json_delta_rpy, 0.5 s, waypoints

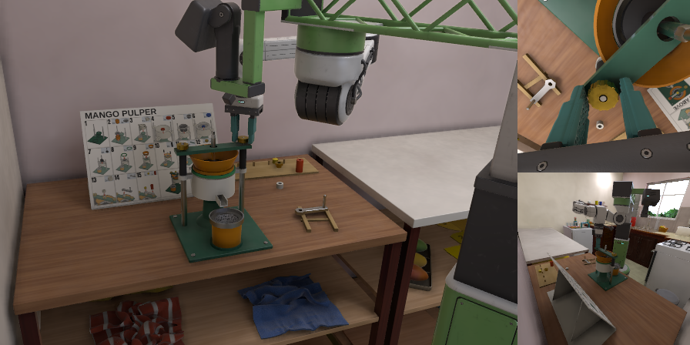R 621 -84 258, 0 0 -100, 92 39 0, 36. Base. Camera -175 910 703, 55 -74 -40, -79 -61 4

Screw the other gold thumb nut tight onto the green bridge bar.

{"arm": {"position": {"x": -0.1, "y": 0.5, "z": 0.4}, "rotation": {"roll": 0.1, "pitch": -0.1, "yaw": 68.4}}, "base": {"forward": 0.0, "left": -0.1, "turn_left": 0.0}}
